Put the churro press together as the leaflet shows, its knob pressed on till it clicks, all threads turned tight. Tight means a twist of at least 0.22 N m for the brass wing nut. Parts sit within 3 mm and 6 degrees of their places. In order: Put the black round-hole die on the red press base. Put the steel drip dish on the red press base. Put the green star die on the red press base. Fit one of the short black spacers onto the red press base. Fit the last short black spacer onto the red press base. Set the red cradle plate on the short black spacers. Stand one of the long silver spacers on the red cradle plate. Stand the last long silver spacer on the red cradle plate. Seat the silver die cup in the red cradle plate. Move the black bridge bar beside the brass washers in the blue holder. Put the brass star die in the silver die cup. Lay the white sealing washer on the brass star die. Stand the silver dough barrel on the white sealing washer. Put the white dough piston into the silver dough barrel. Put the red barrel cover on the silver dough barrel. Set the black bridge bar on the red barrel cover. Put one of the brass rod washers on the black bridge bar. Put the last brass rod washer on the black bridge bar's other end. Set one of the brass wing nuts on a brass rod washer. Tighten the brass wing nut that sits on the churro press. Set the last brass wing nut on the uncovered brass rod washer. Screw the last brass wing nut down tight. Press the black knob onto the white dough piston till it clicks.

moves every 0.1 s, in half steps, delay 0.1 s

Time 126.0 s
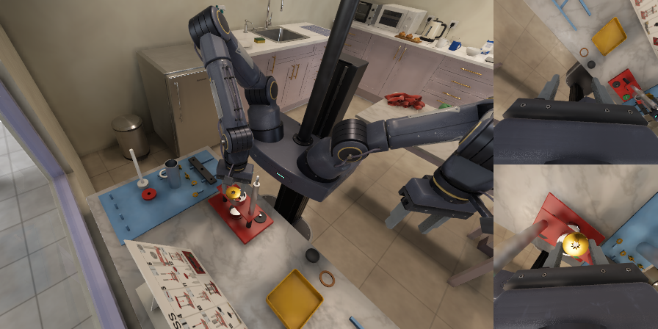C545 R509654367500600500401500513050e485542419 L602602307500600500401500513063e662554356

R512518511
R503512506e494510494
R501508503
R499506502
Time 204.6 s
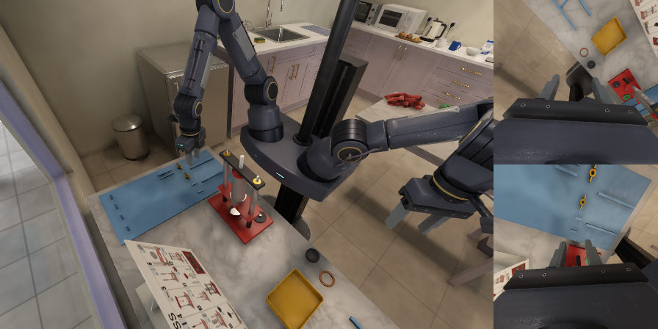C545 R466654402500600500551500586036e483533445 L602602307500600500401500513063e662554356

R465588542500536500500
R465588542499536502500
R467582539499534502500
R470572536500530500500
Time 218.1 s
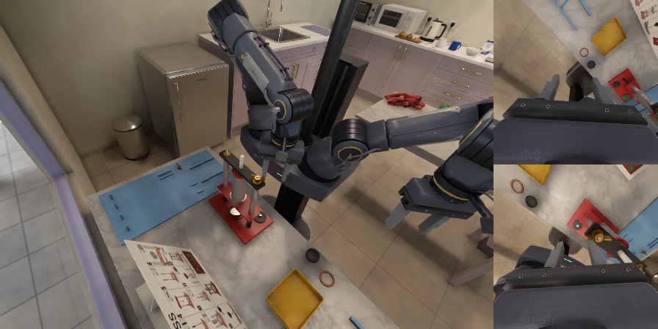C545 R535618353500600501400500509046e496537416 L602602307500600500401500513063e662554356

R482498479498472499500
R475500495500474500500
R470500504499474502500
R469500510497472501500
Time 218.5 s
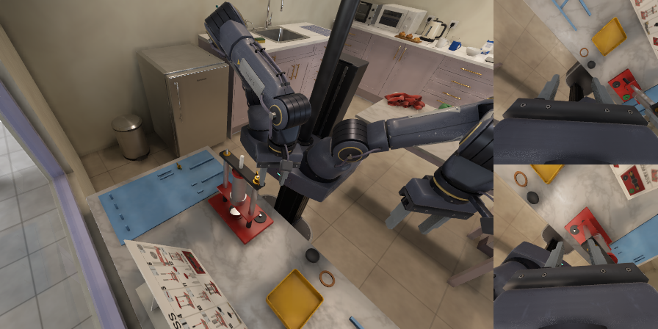C545 R532618349500600501401500489046e494539415 L602602307500600500401500513063e662554356

R469500526498472499500
R476498542500474500500
R481498549501474503500
R488500553501474503500
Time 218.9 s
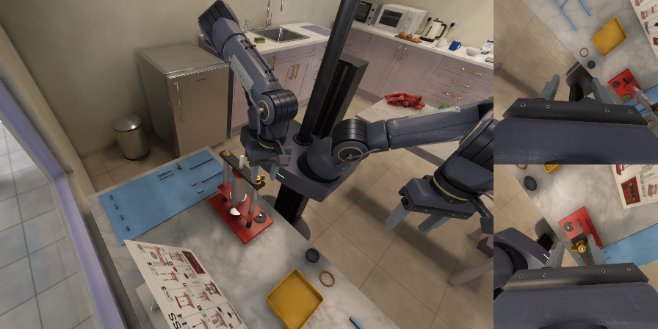C545 R526618354500600500405500469046e489537422 L602602307500600500401500513063e662554356

R502500545500474500500
R514498533500474500500e490500513
R521498523500474500500
R526500519500472500500
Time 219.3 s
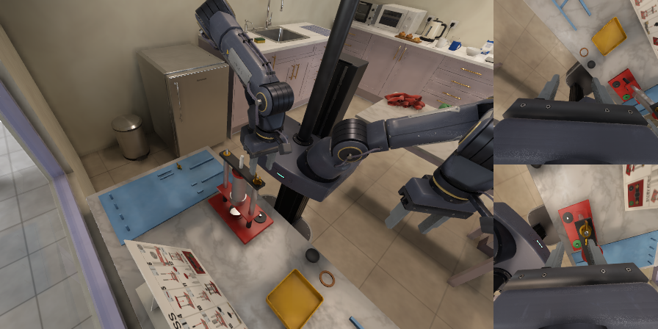C545 R527618362500600500413500451046e487537426 L602602307500600500401500513063e662554356

R530500503501472498500
R530500487501472498500
R525498475500474500500
R522498473500474500500
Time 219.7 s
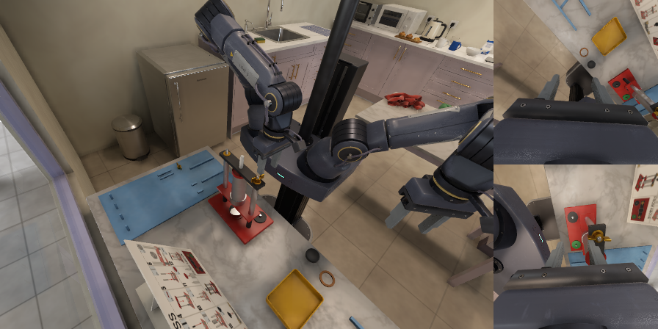C545 R532619362500600500425500434046e488539421 L602602307500600500401500513063e662554356

R506498473500474500500
R488500480500472500500
R478500483498472499500
R471500486498474499500
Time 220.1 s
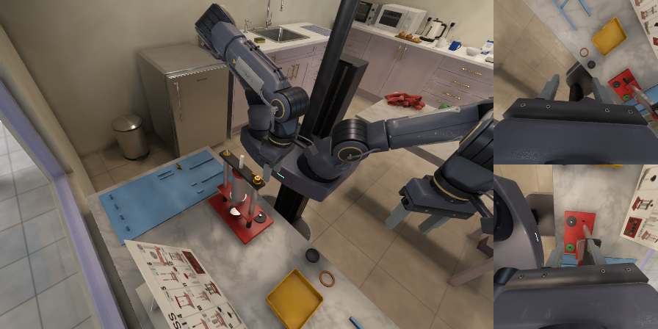C545 R533619356500600501440501420046e487542417 L602602307500600500401500513063e662554356

R462500502499474502500
R456500517499476502500
R462498518500484500500
R473500512
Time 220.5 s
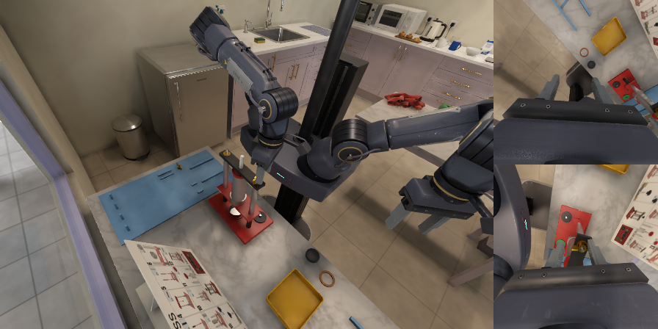C545 R526619356500600500455500411046e482543421 L602602307500600500401500513063e662554356

R491508495
R504516481
R507512483e500516479
hold
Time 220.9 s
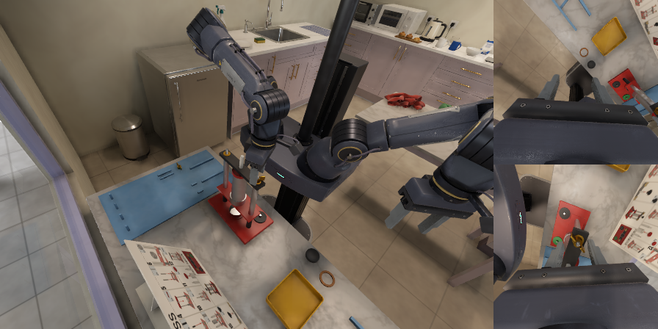C545 R524621354500600501456501410046e482545418 L602602307500600500401500513063e662554356

hold
hold
hold
hold
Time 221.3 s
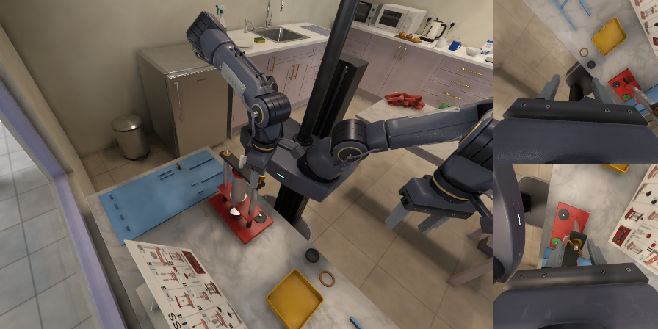C545 R524621354500600501456501410046e482545418 L602602307500600500401500513063e662554356

R501500503500500500463
hold
hold
hold
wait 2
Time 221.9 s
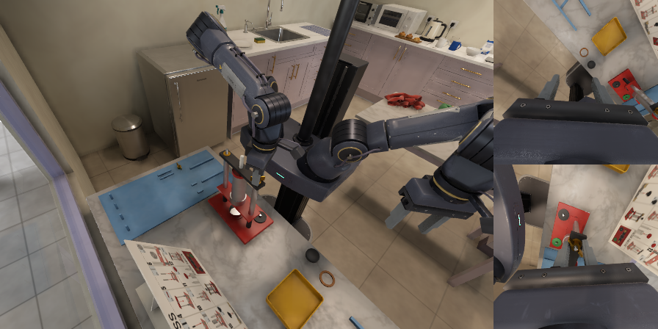C545 R524621354500600501456501410017e482545418 L602602307500600500401500513063e662554356

hold
hold
R498498503500522500500
R498498503500560500500
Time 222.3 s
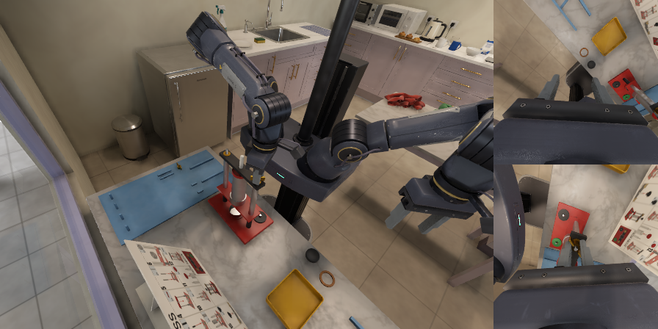C545 R524621354500600501451501413016e482545418 L602602307500600500401500513063e662554356

R498498503499588502500
R498498503499598502500
R500498504500598500500e522480506
R500498504500596500500
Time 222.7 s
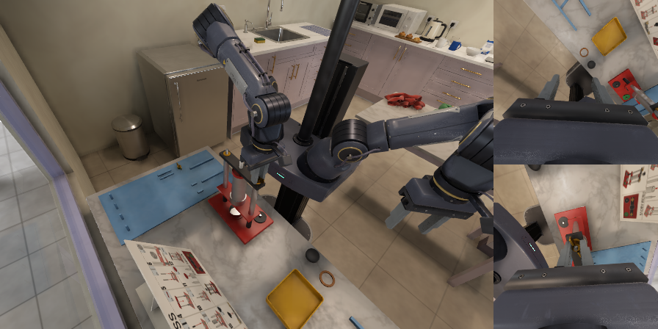C545 R524621354500600500407500463016e487540420 L602602307500600500401500513063e662554356

R500498504500598500500
R500498504500600500500
R502498505500596500500
R502498505500596500500e521486503
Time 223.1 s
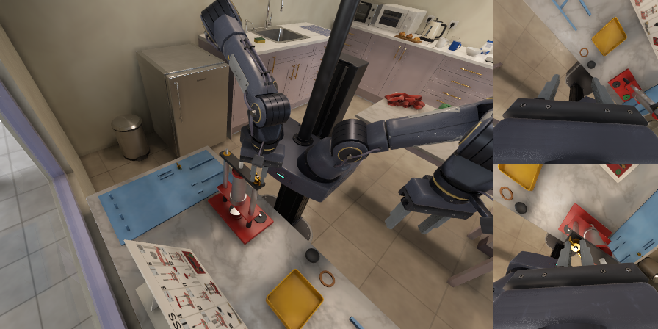C545 R524621354500600500406500533016e493535421 L602602307500600500401500513063e662554356

R503498504500598500500
R503498504500596500500
R503498504500594500500
R503498504500584500500
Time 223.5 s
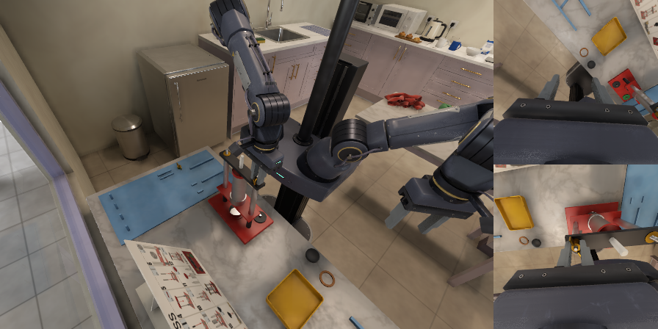C545 R523621354500600500450500587016e499532422 L602602307500600500401500513063e662554356

R503498504500582500500
R503498504498582499500
R501498503498564499500
R501498503500534500500
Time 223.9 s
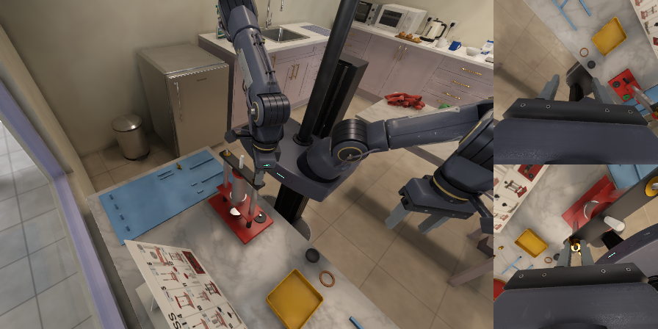C545 R524621354500600500500500600017e503530423 L602602307500600500401500513063e662554356

hold
hold
R501498503498506499535
hold
hold
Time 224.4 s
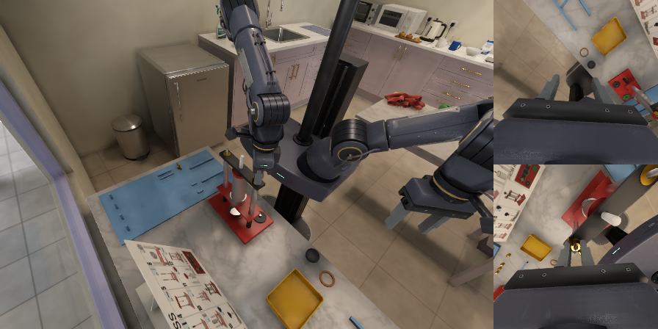C545 R524621354500600500503500600017e503530423 L602602307500600500401500513063e662554356

hold
R501500503
R501500503500502500500
R501498503
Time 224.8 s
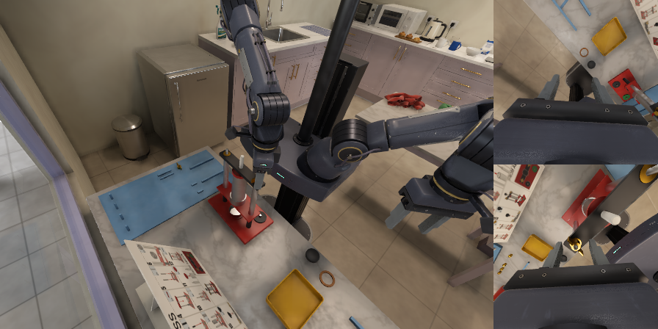C545 R524621354500600500505500600052e504530423 L602602307500600500401500513063e662554356

R501486503
R498476503500500500484
R485474503500502500500
R465476501500506500500
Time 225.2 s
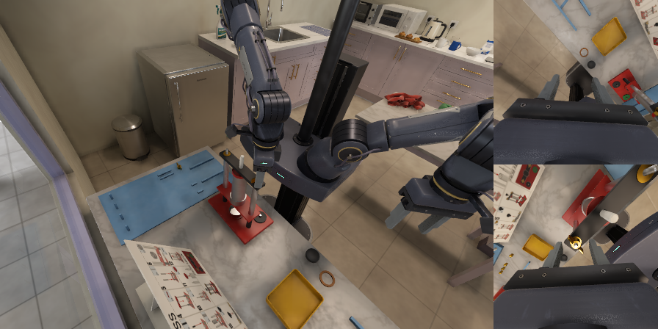C545 R524618354500600500506500600052e504529424 L602602307500600500401500513063e662554356

R437476501500510500500
R415478500500514500500e470504517
R403484505500518500500e467506518
R398492514500518500500e469504522
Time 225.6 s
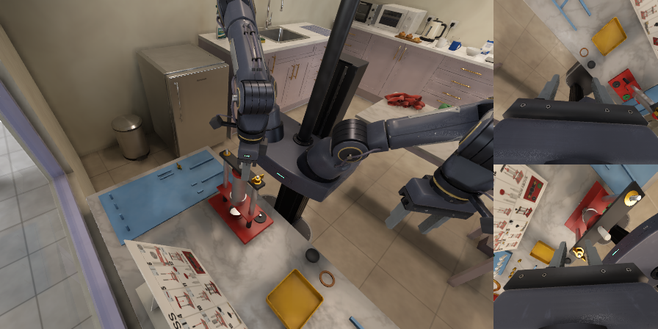C545 R509614354500600500514500599036e498530428 L602602307500600500401500513063e662554356

R404508531500520500500e473502528
R412528547499520502500e474500534
R425544559499520502500
R436552565500520500500
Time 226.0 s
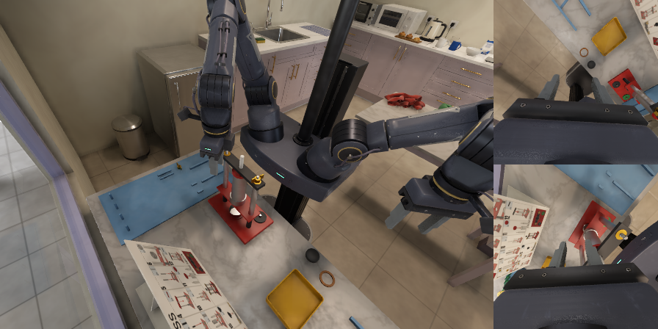C545 R489617361500600500528500596036e493530435 L602602307500600500401500513063e662554356

R443560569500520500500
R449562570500518500500
R453564575500518500500
R453566575500518500500
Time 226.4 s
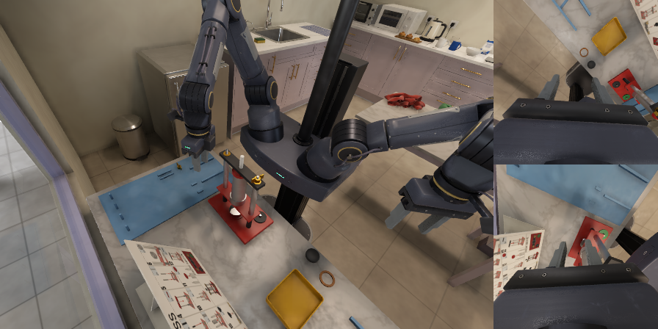C545 R477630375500600500542500591036e489530441 L602602307500600500401500513063e662554356

R457564572500516500500
R457564572500516500500
R457566572499516502500
R454568573499518502500
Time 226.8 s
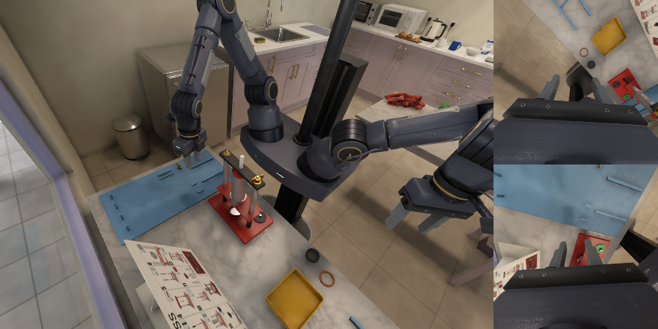C545 R468645390501600500553500585036e485532444 L602602307500600500401500513063e662554356

R455564571500518500500
R457564572500516500500e463524509
R458564570500516500500e460528510
R455566571500518500500e459532507
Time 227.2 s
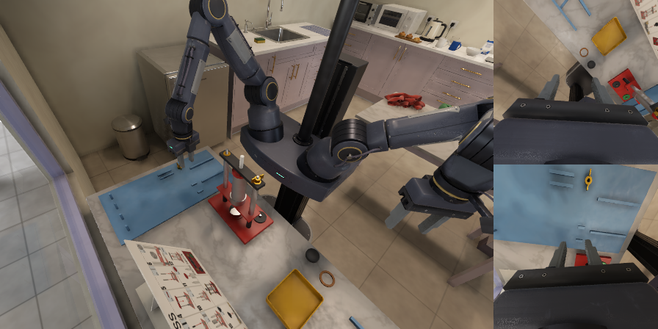C545 R458659405500600500563500578036e477537446 L602602307500600500401500513063e662554356

R455566571502518501500e459536507
R456562569501516503500
R460560567499516502500
R464552560500514500500
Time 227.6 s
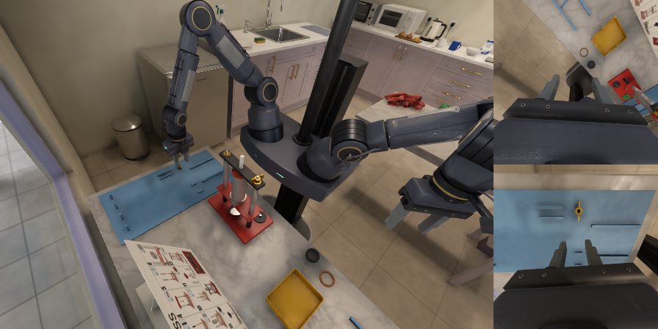C545 R449673420500600500573500569036e468545448 L602602307500600500401500513063e662554356

R475538544500510500500
R485522526500506500500
R493510512
R497502505
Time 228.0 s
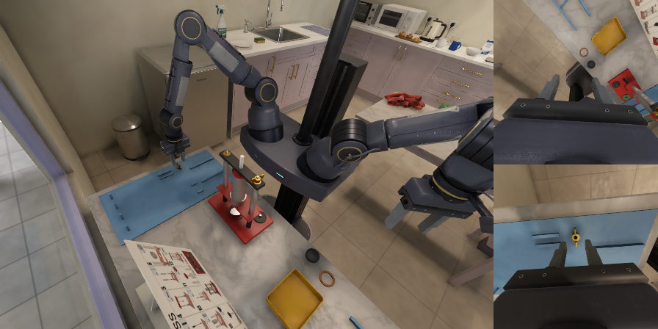C545 R444681428501600500577499564036e464550450 L602602307500600500401500513063e662554356

hold
R502498501
hold
hold
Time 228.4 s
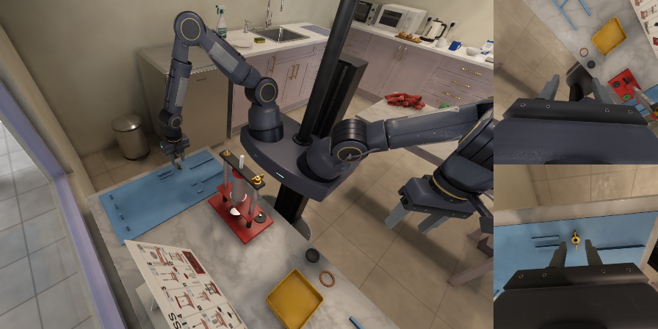C545 R444681428500600500577500564036e464550450 L602602307500600500401500513063e662554356

R501508503
R502518501499502502500
R502530501
R502534501500502500500
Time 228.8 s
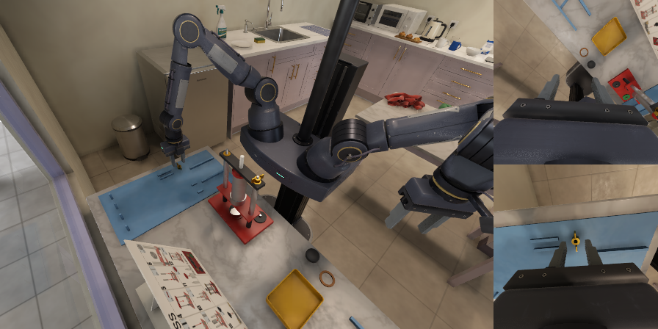C545 R444685428500600500577500563036e462552448 L602602307500600500401500513063e662554356

R501528503
R501518503
hold
hold
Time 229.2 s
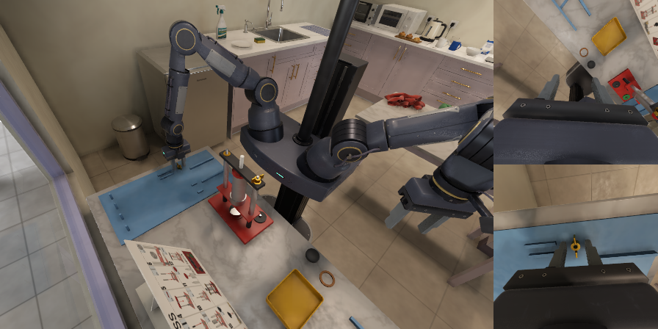C545 R444689428500600500578500563036e460556446 L602602307500600500401500513063e662554356

hold
R502500501500500500475
hold
hold
hold
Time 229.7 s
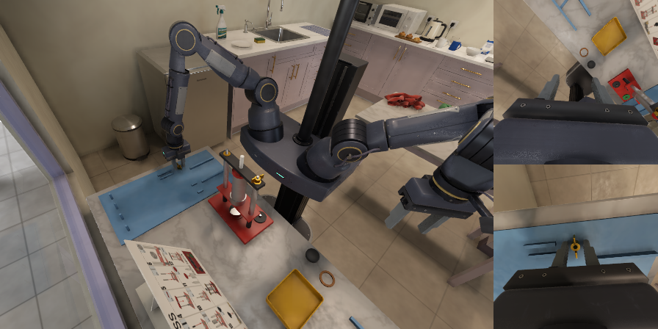C545 R444689428500600500578500563018e460556446 L602602307500600500401500513063e662554356

hold
hold
R499492502
R500480500
R502458501500494500500
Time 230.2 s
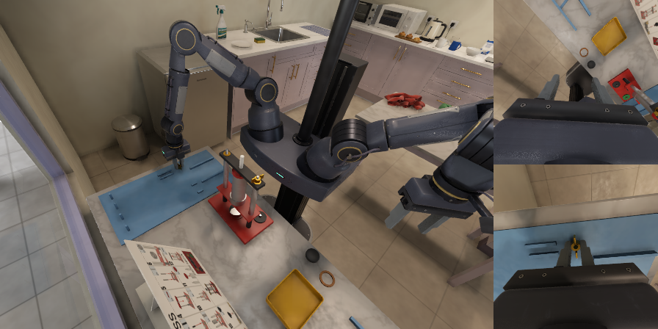C545 R444688428500600500578500563017e461555447 L602602307500600500401500513063e662554356

R502430501500486500500
R509412496500478500500
R523406483500472500500e550438542
R539412472500468500500
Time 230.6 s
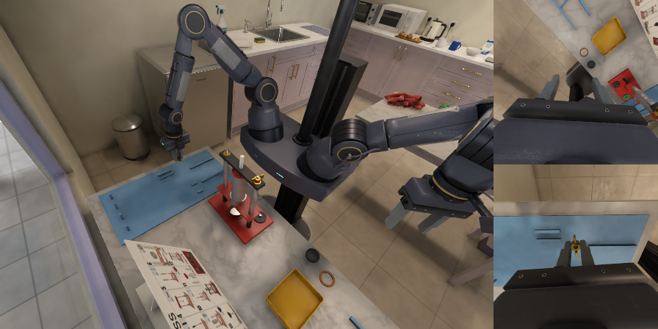C545 R446670426500600500568500574017e470542454 L602602308500600500401500513063e662554356

R552418461500468500500
R562422452500466500500
R564428451501468498500
R564432451501468498500
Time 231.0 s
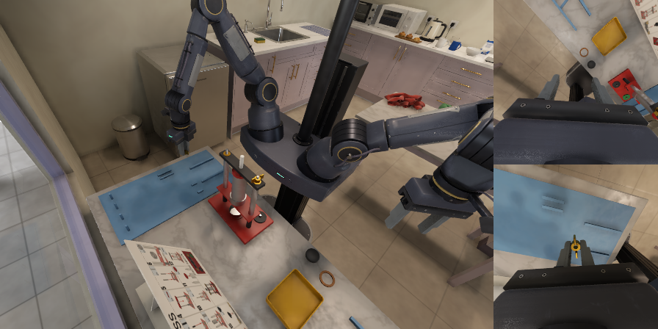C545 R458654417499600500548500588017e482532457 L602602307500600500401500513063e662554356

R564432451498468499500
R564430451498468499500
R564430451500468500500
R565430450500468500500
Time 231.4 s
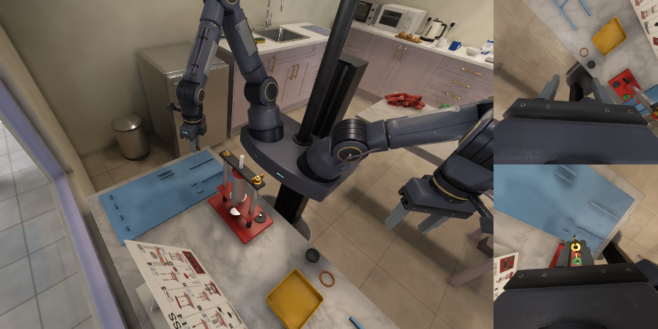C545 R472639406499600500525500597017e491527460 L602602307500600500401500513063e662554356

R562432450501468498500
R562432450499468497500
R564430451498468499500
R563432453500470500500
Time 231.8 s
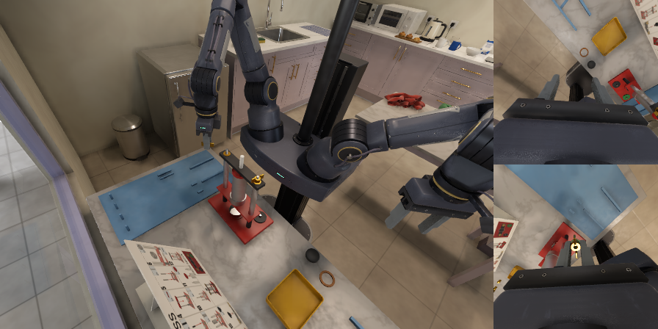C545 R486624394500600500501500600017e496524461 L602602307500600500401500513063e662554356

R557440456500472500500
R545452466500476500500
R532466477500484500500
R518482489499492497500
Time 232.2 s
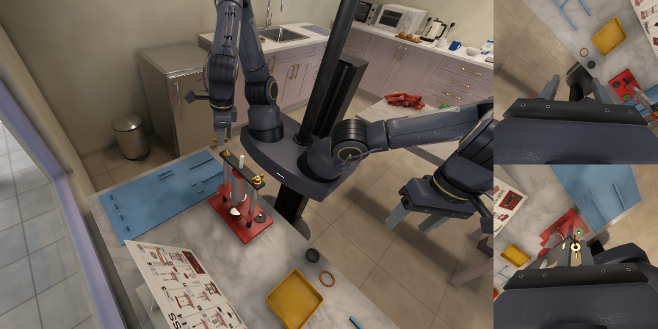C545 R496613386499600500484500599017e497524458 L602602307500600500401500513063e662554356

R505492498
hold
hold
hold
hold
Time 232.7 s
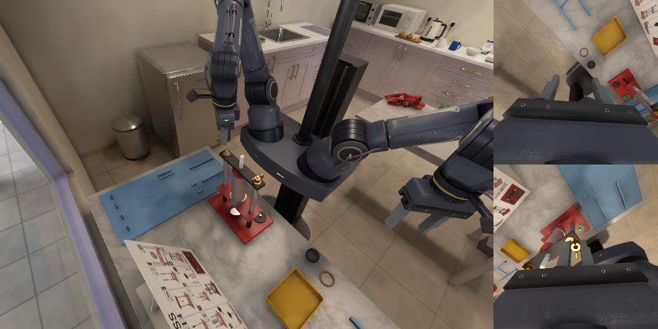C545 R496613386501600500483500599017e497524458 L602602307500600500401500513063e662554356

hold
R498500503
hold
hold
R501500503
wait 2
R506500497
R514504492
R518510489
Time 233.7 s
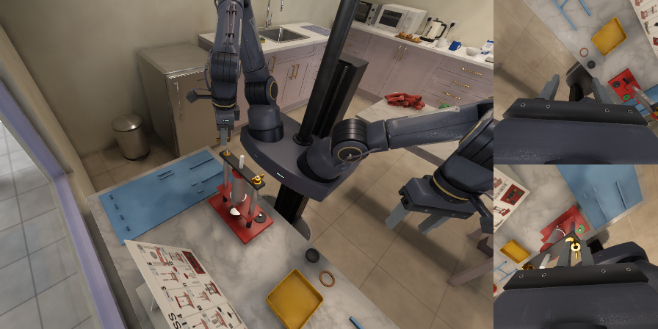C545 R497613385501600500483500599017e497524457 L602602307500600500401500513063e662554356

R517514491
R510514494e489506487
R503512499
R501508503
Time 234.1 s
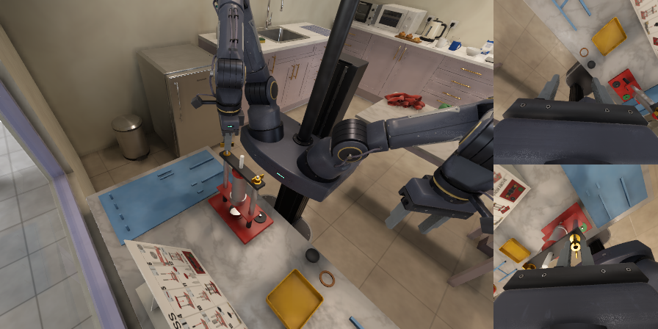C545 R500616383500600500483500599017e495525454 L602602307500600500401500513063e662554356

R501506503
hold
hold
hold
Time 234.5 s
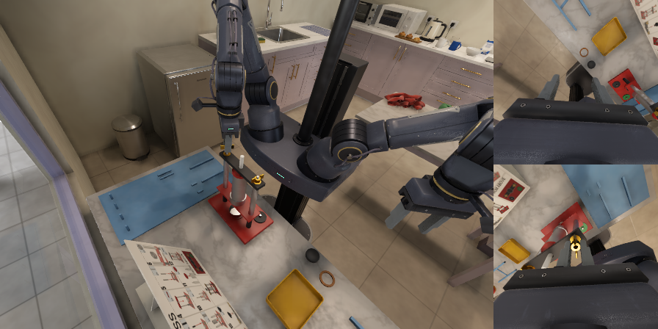C545 R500617383501600500483500599017e495525454 L602602307500600500401500513063e662554356

R500508504
R500516504
R501514503
R501510503500508500500
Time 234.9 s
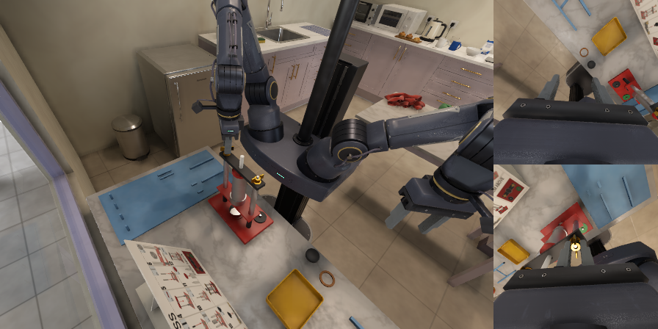C545 R500620383500600500483500599017e495525453 L602602307500600500401500513063e662554356

R501506503500544500500
R501502503500586500500
R501502503500606500500
R501502503500612500500
